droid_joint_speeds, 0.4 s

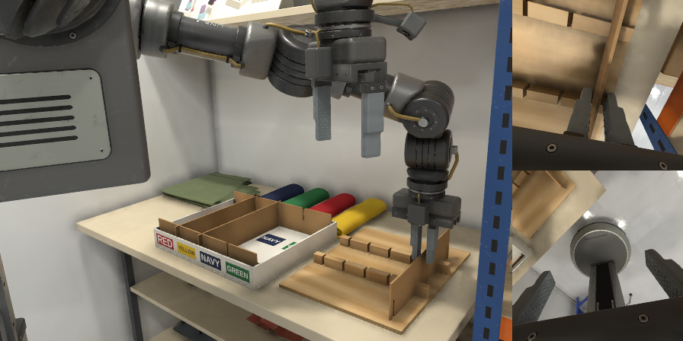R joints 135 1 -126 126 -38 19 -151, 382 -61 1151, 0 0 -100, 0 -100 0, 110. L joints 78 -8 -122 31 -63 18 -13, 631 86 873, 0 0 -100, 50 -86 0, 16. Torso joints 856. Base. Camera 114 -545 1259, 28 92 -26, 95 -31 -6

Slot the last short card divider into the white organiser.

[0.00, 0.00, 0.00, 0.00, 0.00, 0.00, 0.00, 0.00, 0.02, 0.02, 0.03, 0.05, -0.01, -0.03, 0.01, 1.00, 0.000, 0.000, 0.000, 0.000]
